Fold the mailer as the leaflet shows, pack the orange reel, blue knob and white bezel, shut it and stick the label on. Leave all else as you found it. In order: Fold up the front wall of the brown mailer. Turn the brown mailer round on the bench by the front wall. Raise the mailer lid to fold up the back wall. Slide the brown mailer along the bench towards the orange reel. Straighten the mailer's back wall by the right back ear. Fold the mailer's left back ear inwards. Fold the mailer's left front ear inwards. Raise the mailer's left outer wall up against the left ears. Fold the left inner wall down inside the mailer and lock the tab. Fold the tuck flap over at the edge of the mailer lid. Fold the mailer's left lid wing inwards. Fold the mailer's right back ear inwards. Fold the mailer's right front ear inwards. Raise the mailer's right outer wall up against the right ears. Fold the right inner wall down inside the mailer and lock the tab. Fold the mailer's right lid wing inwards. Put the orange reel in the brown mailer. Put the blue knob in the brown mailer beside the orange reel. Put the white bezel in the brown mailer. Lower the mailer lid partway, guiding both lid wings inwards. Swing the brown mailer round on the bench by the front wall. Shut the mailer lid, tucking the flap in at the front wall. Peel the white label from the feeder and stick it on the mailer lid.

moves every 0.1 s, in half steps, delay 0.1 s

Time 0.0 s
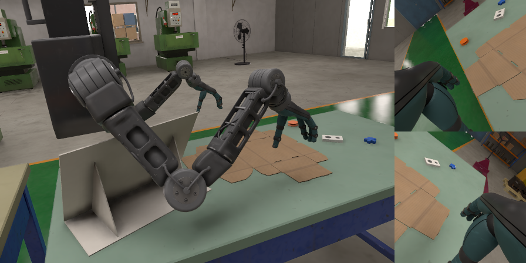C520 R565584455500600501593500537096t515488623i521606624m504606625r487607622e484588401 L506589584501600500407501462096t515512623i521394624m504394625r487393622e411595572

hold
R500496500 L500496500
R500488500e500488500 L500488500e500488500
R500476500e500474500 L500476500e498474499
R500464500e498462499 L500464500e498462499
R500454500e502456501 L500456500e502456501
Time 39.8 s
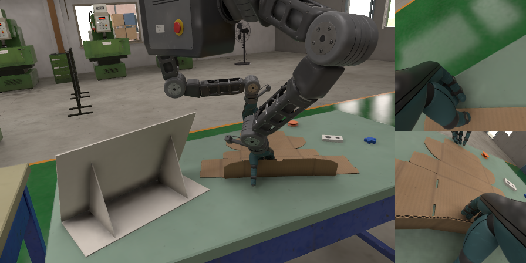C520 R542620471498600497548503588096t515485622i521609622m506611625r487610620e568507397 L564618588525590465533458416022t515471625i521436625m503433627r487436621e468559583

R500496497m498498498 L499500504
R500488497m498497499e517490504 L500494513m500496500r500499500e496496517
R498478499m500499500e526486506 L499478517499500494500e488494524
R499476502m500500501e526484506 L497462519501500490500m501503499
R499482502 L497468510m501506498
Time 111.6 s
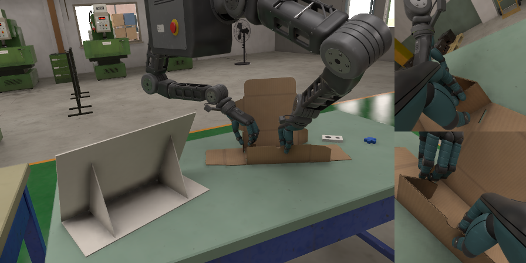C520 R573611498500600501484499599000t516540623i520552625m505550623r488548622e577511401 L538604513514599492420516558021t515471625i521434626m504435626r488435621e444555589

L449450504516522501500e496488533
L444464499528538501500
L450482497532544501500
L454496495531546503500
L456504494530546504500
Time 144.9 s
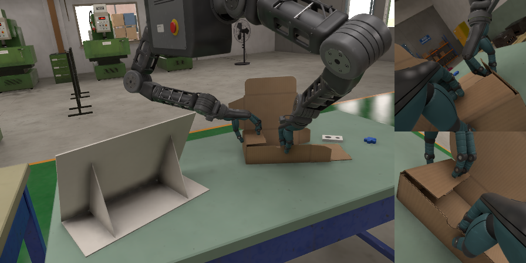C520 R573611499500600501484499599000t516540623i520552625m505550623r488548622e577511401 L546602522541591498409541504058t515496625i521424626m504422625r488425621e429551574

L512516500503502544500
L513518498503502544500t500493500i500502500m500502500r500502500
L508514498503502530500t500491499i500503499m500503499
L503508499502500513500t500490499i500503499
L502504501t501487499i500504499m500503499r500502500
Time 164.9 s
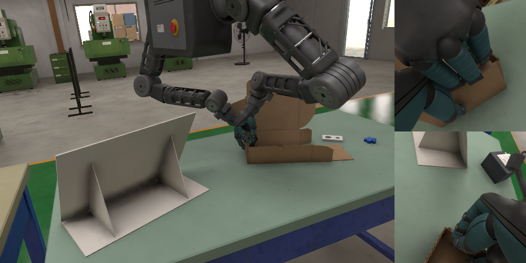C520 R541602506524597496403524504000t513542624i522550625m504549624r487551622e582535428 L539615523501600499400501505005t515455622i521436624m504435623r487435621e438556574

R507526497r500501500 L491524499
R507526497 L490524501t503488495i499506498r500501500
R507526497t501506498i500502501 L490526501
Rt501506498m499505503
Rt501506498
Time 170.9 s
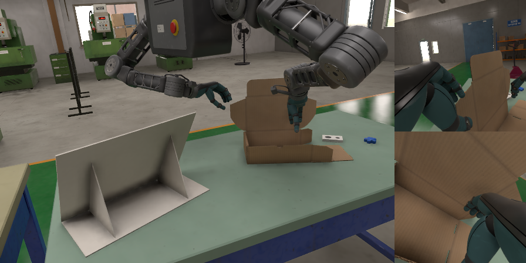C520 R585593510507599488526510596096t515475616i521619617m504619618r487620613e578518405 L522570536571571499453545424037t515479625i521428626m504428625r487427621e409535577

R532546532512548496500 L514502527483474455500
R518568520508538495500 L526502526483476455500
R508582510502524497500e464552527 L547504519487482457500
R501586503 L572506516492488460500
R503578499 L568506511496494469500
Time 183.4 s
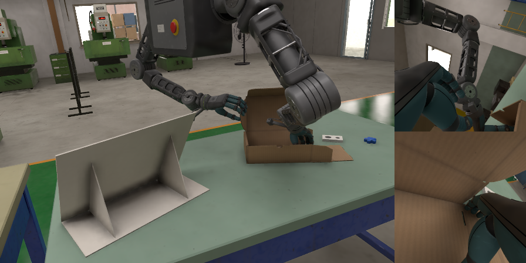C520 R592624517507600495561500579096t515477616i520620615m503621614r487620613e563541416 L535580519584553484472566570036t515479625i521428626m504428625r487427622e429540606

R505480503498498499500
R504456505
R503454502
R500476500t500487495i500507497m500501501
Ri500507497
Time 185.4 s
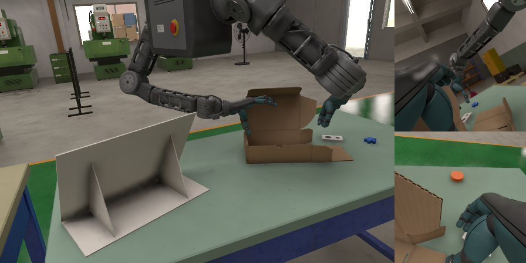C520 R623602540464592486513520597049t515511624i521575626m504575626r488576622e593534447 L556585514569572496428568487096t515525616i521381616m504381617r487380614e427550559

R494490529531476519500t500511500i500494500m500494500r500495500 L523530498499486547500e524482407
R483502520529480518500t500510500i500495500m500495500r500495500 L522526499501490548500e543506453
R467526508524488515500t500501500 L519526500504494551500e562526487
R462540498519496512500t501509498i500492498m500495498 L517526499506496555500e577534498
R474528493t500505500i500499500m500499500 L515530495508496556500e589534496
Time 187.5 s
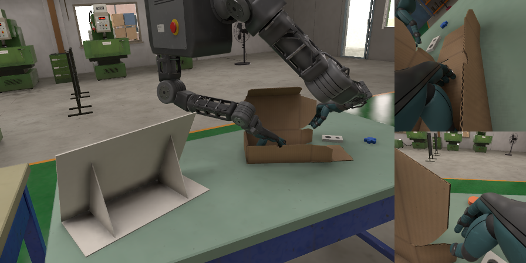C520 R616605546449586503494493600020t516530624i521564625m504564625r488565622e589539456 L561623513499600507405501469096t513525615i520380616m502379615r487380614e466561557

Lt504500500i502502501
R495500497 Lt504500500m505503505
R496498495 Lt504500500m505504505
Lt504500500m506504505
Lt505500500
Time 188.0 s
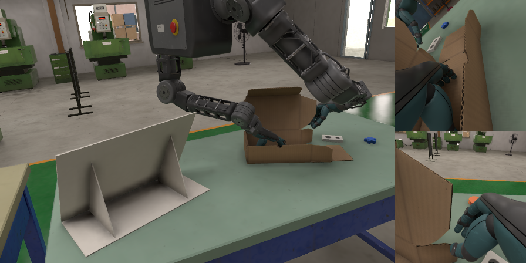C520 R615605545449586503494493600020t516530624i521564625m504564625r488565622e589539455 L561623513500600508405502469096t514525615i522381616m503379616r487380614e466561557

hold
Li500502500
R489520491497502501500 Li499501500m506505504
R477548481496506500500 Li499500500
R482548465490516501500 Lt505500500i499499500
R501524453485528505500
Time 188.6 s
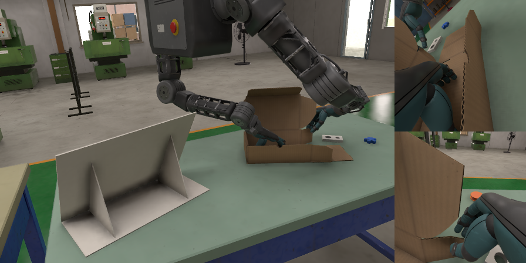C520 R612611543449586503498495600020t516530624i521564625m504564625r488565622e587541454 L561623513500600508405502469096t514525615i521382616m503379617r487380614e466561557

R513502449480536506500 Lm506506504
R507498455476538509500 Lt505501500m506506505
R497496458473538509500 Lm506507505
R492496460473538509500
R489496460473538509500
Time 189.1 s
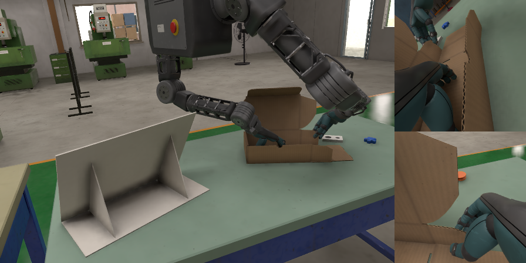C520 R614611532444583503529516594020t516530624i521564625m504565625r488565622e585539440 L561623513500600508405502469096t515525615i521381616m504380617r487380614e466561557

R489496465472536511500
R484496469470536510500
R479496473470536510500 Lm506507504
R472496476469536512500m500499499
R468496480471536513500
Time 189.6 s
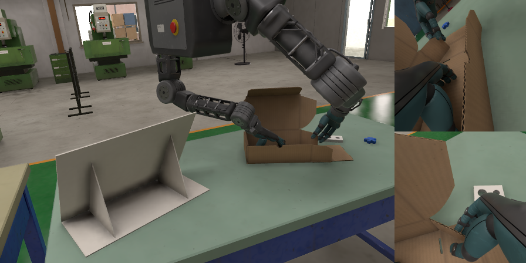C520 R610610525439579502553539575020t516530624i521564625m504565626r488565622e584535430 L561623513500600508405502469096t515525615i521381616m504380617r487380614e466561557

R467496482471536513500m500498499 Lm506507504
R467496482469534512500
R468496487469534509500m500500501 Lm506508505
R469498493469536509500
R467498501471536508500
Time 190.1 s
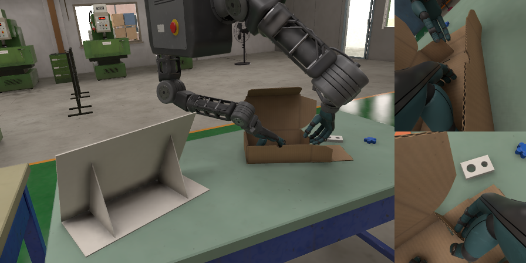C520 R601609521431572503568563537021t516530624i521566626m504564625r488565622e584534427 L561623513500600508405502469096t515526615i521381616m504380617r487380614e466561557

R467498508470536507500i500498499
R461498514467532503500i500497499
R456498518464528501500e506518544
R461500521470526510500 Lm505508505
R473502525480526525500
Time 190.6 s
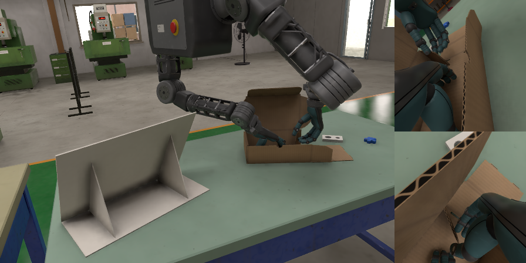C520 R591608524429570503570571497020t516530624i521565625m504564626r488565622e584538435 L561623513500600508405502469096t515526615i521381616m504380617r487380614e466561557

R476504535496526530500i500498500 Lm505509505
R473504547510526525500 Lt505500501
R478504536514520516500
hold
R498494492498498496500i500499500 Lt503499500
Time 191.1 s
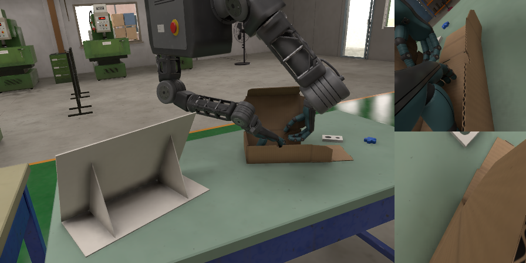C520 R586608533418554519552584484020t516530624i521564625m504564626r488565622e581543443 L562623513500600508405502469096t515526616i521381616m503380617r487380614e466561557

R507484474486490489500 Lt505499500
R514472462485484482500i500499500 Lt503498500
R518464464495482478500 Lt504499500
R514460469505482477500 Lt504499500
R517456473510482476500
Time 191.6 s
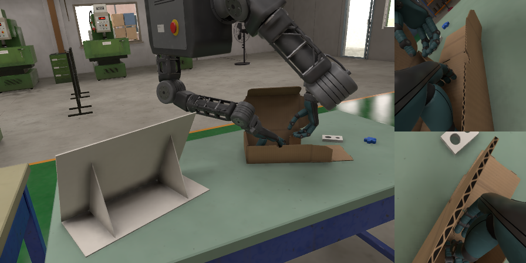C520 R589602526425566507565575485020t516530624i521563625m504564626r488565622e584540439 L561623513500600508405502469096t515525615i521381616m504380617r487380614e466561557

R521464450508484479500i500501500
R526478415502488482500 Lt504499501m506510505
R528494390497494486500 Lm505510505
R526508385495496490500
R524520388493498493500e491434426
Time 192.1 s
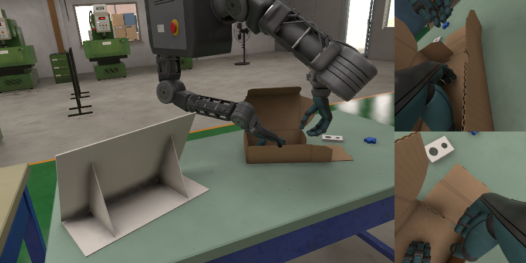C520 R596596510437578502577563495020t516530624i521564625m504564626r488565622e585529422 L561623513500600508405502469096t515526615i521381616m504380617r487380614e466561557

R528530390493500493500
R532544398494502491500
R537560410495500492500
R540562459502498492500
R542556516510494492500 Lm505510505
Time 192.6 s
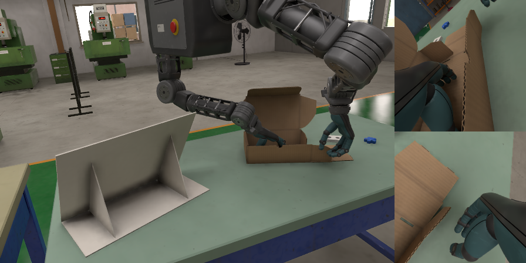C520 R604606483443582497582557493020t516530624i521564625m504564626r488565622e582515407 L561623513500600508405502469096t515526615i521381616m504380617r487380614e466561557

R531536538510494495500
R513516520 Lm506511505
Lt504498501
R497500498501500498500
R497500498
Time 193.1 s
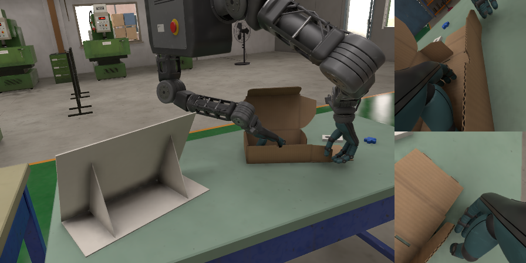C520 R611614487446584500584554498020t516530624i521564625m504564626r488565622e581521411 L561623513500600508405502469096t515526615i521381616m504380617r487380614e466561557

hold
Lm505511506
hold
hold
R499500494
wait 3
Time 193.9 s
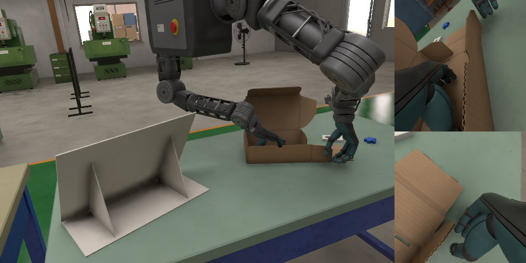C520 R611614487446584501584554499020t516530624i521564625m504564626r488565622e581521410 L561623513500600508405503469096t515526615i521381616m504380617r487380614e466561557

R506500529503496499500 Lt504497501
R510498560508494498500
R505498576513492498500
R496498568513488498500 Lm505512505
R476498563515480498500
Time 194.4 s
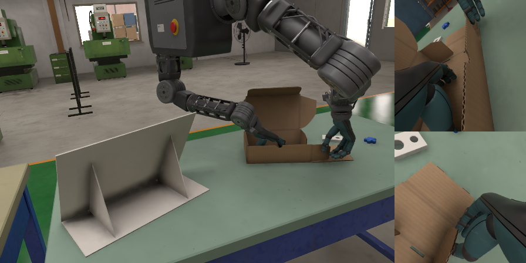C520 R612614495447585503585553503020t515530624i521564625m504564626r488565622e582526416 L561623513500600508405503469096t515525615i521381616m504380617r487380614e466561557

R455498557520472498500t501500500
R439500538522466499500t502500500
R433500517522464499500 Lt504498502
R430502499522464499500e492478467
R430502485522466499500
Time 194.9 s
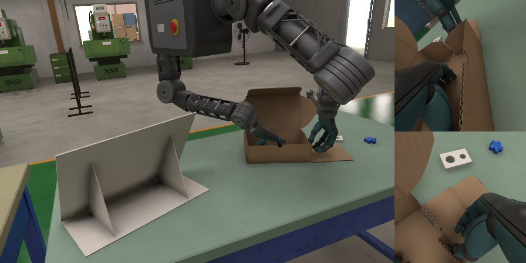C520 R601613510447585504580548535019t514530624i521564625m504564626r488565622e580528416 L561623513500600508405503469096t515525615i521381616m504380617r487380614e466561557

R438502464519470500500t501498501 Lm505512505
R446502450514474499500
R469502462
R488500485t499496501 Lm505512506
R505494510497502501500t497491501 Lt503496502
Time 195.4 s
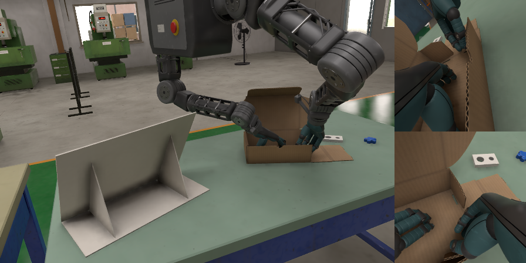C520 R588613504448585504569539560014t519535624i521564625m504564626r488565622e579520407 L562623513500600508405502469096t515526615i521381616m504381617r487380614e466561557

R522482530497508501500t496490501 Lm505511506
R532462532494512501500t496493501
R531444519492516502500t497496500
R525436509490516501500 Lt503496501
R530438504490518501500t500502500
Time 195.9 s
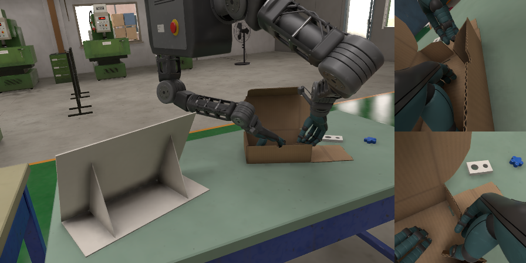C520 R593605509447585505573543553024t514526625i521564625m504564626r488565622e581521410 L562623513500600508405502469096t515526615i521381616m504380617r487380614e466561557

R553456502490530501500t501504500
R578476499488546500500
R590496494488554500500
R590512492489556498500
R589524489489556498500 Lt504497502m505513505
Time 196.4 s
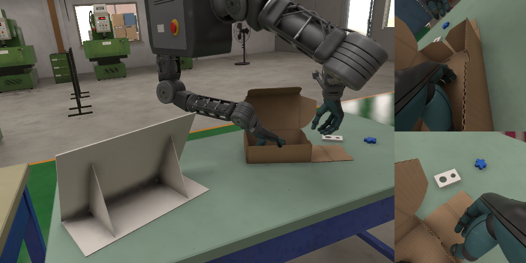C520 R609596510449585513585547523021t514529625i521564625m504564626r488565622e584521413 L561623513500600508405503469096t515525615i521381616m504380617r487380614e466561557

R587530488490556496500
R589534489493556496500 Lm505514505
R585542489493556496500e509528543 Lt504497502
R575556490493550496500
R561564488493540496500
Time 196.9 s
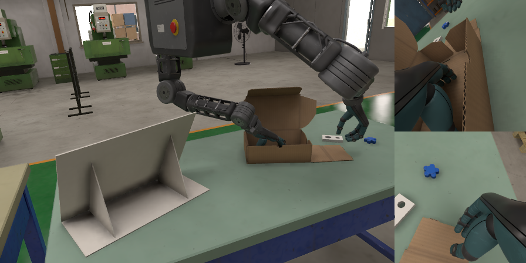C520 R633604509462587530585546474021t514529625i521564625m504564626r488565622e586529423 L561623513500600508405502469096t515526615i521381616m504380617r487380614e466561557

R536562491497524498500 Lm505513506
R515552495
R502540497499502497500 Lt504496502
R497530498
R495522497
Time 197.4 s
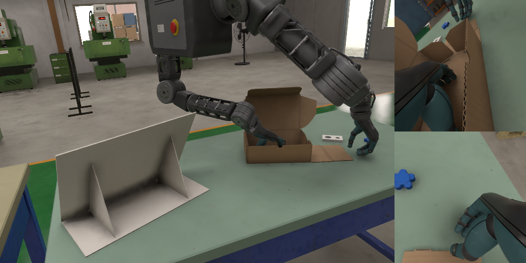C520 R643619508470589534579544456021t514529625i521564625m504564626r488565622e585535432 L562623513500600508405502469096t515526615i521381616m504380617r487380614e466561557

R498516496
Rm500502500
hold
R492508498m500505502 Lt504495502
Ri501502501m500505502r500503501
R489508498i501503501m500506503
R478508501
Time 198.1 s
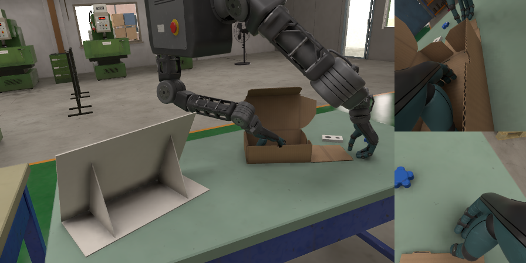C520 R643621508471589534579543456018t514529625i521563625m504561624r488563621e585536433 L562623513500600508405502469096t515526615i521381616m504380617r487380614e466561557

R464510501501498503500m499507503r499503501
R458512500i500502500
R461512499498500503500m499506502
R471508501487500510500
R481504505474500519500m500506502
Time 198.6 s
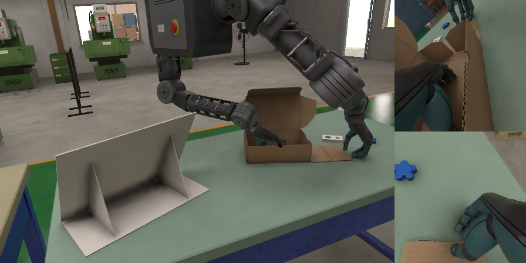C520 R638621509471590534579542456021t514529625i522565626m504564625r487566622e583536431 L562623513500600508405503469096t515526615i521381616m504380617r487380614e466561557

R489504507464500527500i499499500r500498500
R491500506458500530500r500495499
R491500506455498531500i500499500m500501501r499493498
R488500509453490530500m500497499r499491498
R482502510457470525500m500495499r499491498
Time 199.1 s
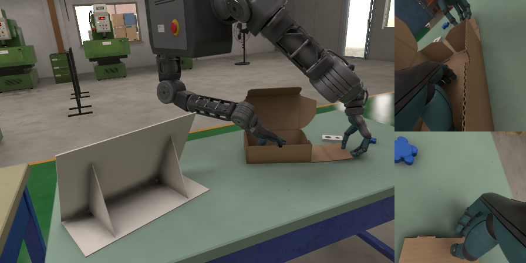C520 R637620510452588505571542444024t514529625i521565626m504569627r488571623e590537451 L562623513500600508405503469096t515526615i521381616m504381617r487380614e466561557

R475504510462450519500r500490498
R472504504478436510500m500498499r500490498e508492521 Lt504495503
R472502499491428504500r501490498 Lm506513507
R474500493501424503500r501490498
R474498493507428504500r501491498
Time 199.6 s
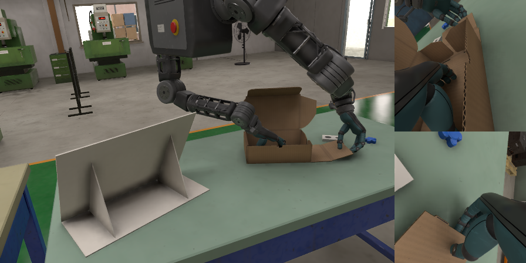C520 R634619510453578459588537470021t515529625i521565626m504564625r487566622e594535463 L562623513500600508405502469096t515526615i521381616m504380617r487380614e466561557

R481486493513448506500 Lm506513506
R485476493517470510500r501494498
R490472494519482514500 Lm506513505
R491470492519486514500r501497498
R493470493519486514500r501498499
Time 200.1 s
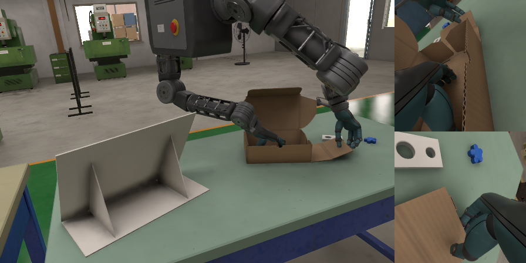C520 R631615509467582453589543513021t515529625i521565626m504565625r487561621e595532447 L562623513500600508405503469096t515526615i521381616m504380618r487380614e466561557

R494472494518486513500r501500500 Lt504495502
R496482495511492509500r500501500 Lm506513505
Rr500503501
Rr499504501
R500500496500500500500i500499500
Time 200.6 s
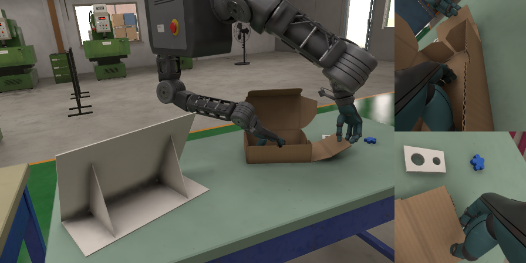C520 R630609508464584460583549526021t515529625i521565626m504565625r488561620e595528439 L561623513500600508405503469096t515525615i521381616m504380617r487380614e466561557

R498498496502498501500t500495500i500504500m500505500r500508501
R491488495514492511500t500483500i499518499m500515500r500514501 Lm505514505
R484474492529484522500t501478499i499527498m500521500r500519501
R479462485535478531500i499525498m500517500r500514500
R477460481536474534500i499516498r500511499
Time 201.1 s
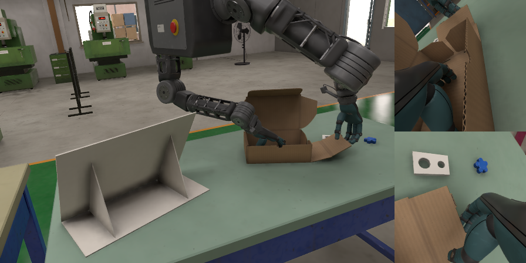C520 R629607508459585466578552536051t515515625i521582625m504579626r487577622e594526434 L561623513500600508405503469096t515525615i521381616m504380617r487380614e466561557

R475462480537468535500t500497500i500507499e494470452
R475468480538462533500i501501500e495474462
R470474479539454529500i501497501r500501500
R464480478540448522500i502494501
R460486478545442514500i502492501 Lt503495503
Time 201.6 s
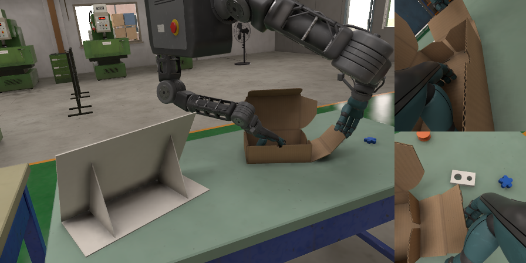C520 R622597504444580478544551574072t515506624i519599623m504587625r487588621e593519422 L562623513500600508405502469096t515526615i521381616m504381617r487380614e466561557

R461492479551438505500i502491501
R464494485551438496500i501491501
R464498490550438491500i501492501
R465502492552438492500i501493501
R469508497554438493500i501495501
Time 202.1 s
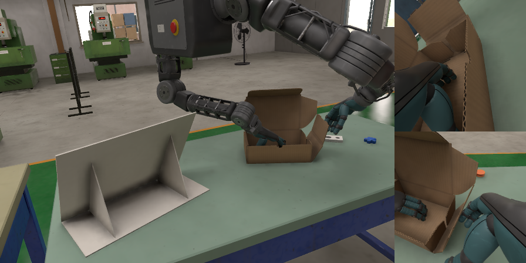C520 R614594500453587487494512599067t515506624i521589625m504588625r487588621e588520417 L562623513500600508405502469096t515526615i521381616m504381617r487380614e466561557

R472512507553436497500
R474514512551434501500
R479516520543432503500 Lm505514506
R482518522536432503500i500501500
R483518525533434504500i500502500
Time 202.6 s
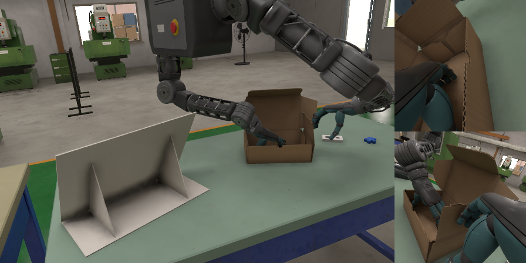C520 R607597503457590503441469575065t515506624i522583626m504588625r487588621e588529426 L562623513500600508405502468096t515526615i521381616m504381617r487380614e466561557

R484518523529438506500i500503500
R484518523526446507500i500505500
R481518523525452506500
R471518520520460503500i499506500e508504552
R465516518515468498500i499507500 Lm505513506
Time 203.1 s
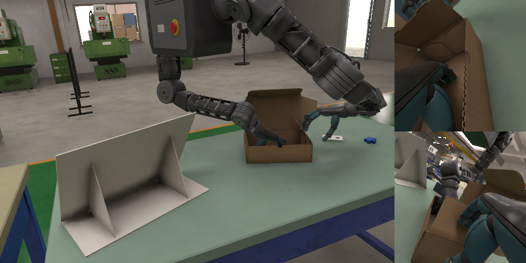C520 R603601510450587504416451524065t515506624i522583625m504587625r487588621e592535449 L562623513500600508405502469096t515526615i521381616m504381617r487380614e466561557

R460516511507480488500
R456516506502492478500 Lt504494502
R460520501498498466500i500499500
R467522501496500457500i500498500
R476522501496500453500i500497500m500502500
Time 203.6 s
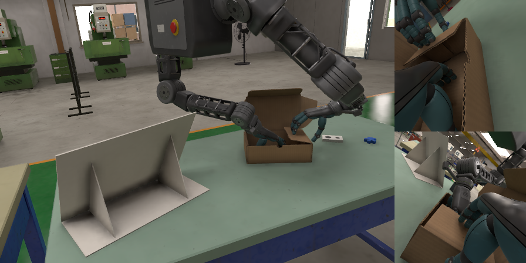C520 R594605514462593502408462507067t515506624i521590625m504586625r487588621e591536446 L561623513500600508405502469096t515525615i521381616m504380617r487380614e466561557

R484520499497500456500
R491514499499500471500i500499500
Lt504496503
Rm500500501 Lm505515506
hold
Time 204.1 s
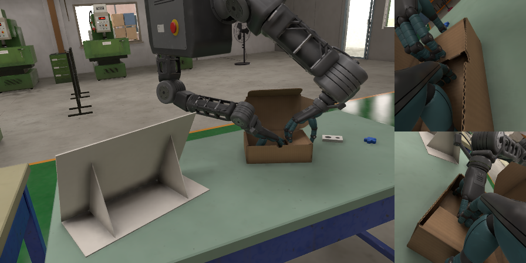C520 R592609514491600501401491507067t515506624i521587625m504589625r487588621e589534438 L561623513500600508405502469096t515525615i521381616m504380617r487380614e466561557

Rt500506500i500494500m500494500r500495500
R498510499499502490500i500490500m500489500
R500518500499502483500i500495500r500495500
R504524498498502487500t500504500i500495500m500495500r500495500
R509526496499500494500t500504500m500495500r500495500 Lt504494502
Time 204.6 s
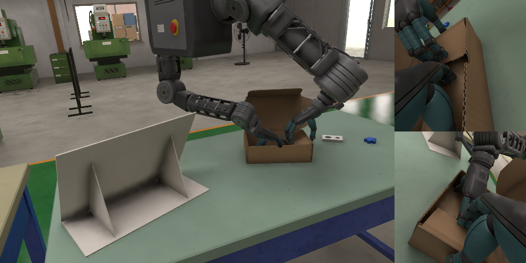C520 R592610515497600500400497508055t515511624i521580626m504582626r487583621e589534438 L562623513500600508405502469096t515526616i521381616m504380617r487380614e466561557

R509526496t500504500m500500499
R507524497t500506499i500496499m500498499r500495500
R507522497t500505500
R507520497t500506500i500496500m500496500r500495500 Lt503495503
R505512496t500498501i500502501m500498501r500502500
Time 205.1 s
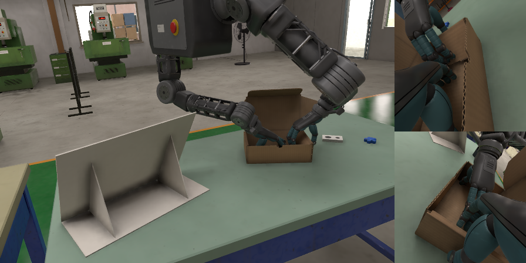C520 R595616514499600500400499508044t515518624i521575625m504579625r487576622e588536440 L561623513500600508405503469096t515525615i521381616m504380617r487380614e466561557

hold
Ri500504501 Lm505515506
L485534498
Ri500502500
R499502497t500506500i500500499r500495500
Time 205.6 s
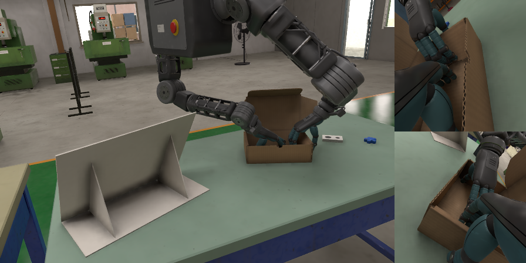C520 R596617514500600500400500508046t515517625i521578626m504577626r487578621e588536440 L562623513500600508405502469096t515526615i521381616m504380617r487380614e466561557

R502502497i500499500
R504502498t500506500i500499500r500495500
R507502497t500505499i500500501r500501500
R507500497t500505500i500501500r500501500
R507500497t500504500
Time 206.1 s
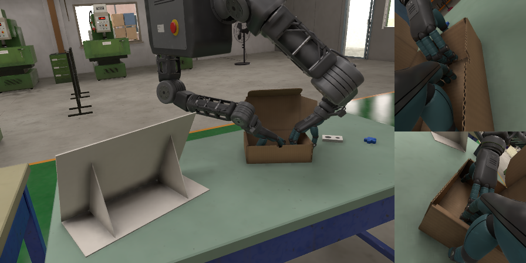C520 R596618514500600500400500508040t515523625i521578626m504578626r487575622e588536441 L561623513500600508405502469096t515525615i521381616m504380617r487380614e466561557

Rt500503500i500499499
R504500498t500504500i500499500m500498499
R507500497t499504500 Lm505516506
R507500497t499504500
R507500497t500503500m500499500
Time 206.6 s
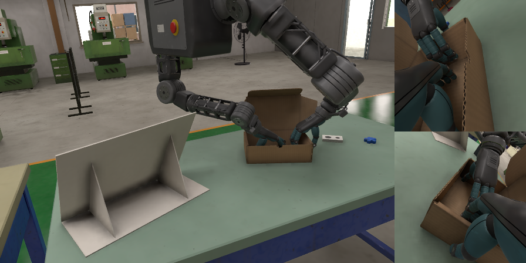C520 R598618514500600500400500508035t515529625i521580626m504579626r487577622e589536441 L561623513500600508405502469096t515525615i521381616m504380617r487380614e466561557

Rt500503500
R504498498t500504500
Ri500499500r500499500 Lt503495502
R504498498t500504500
R504498498t500504500
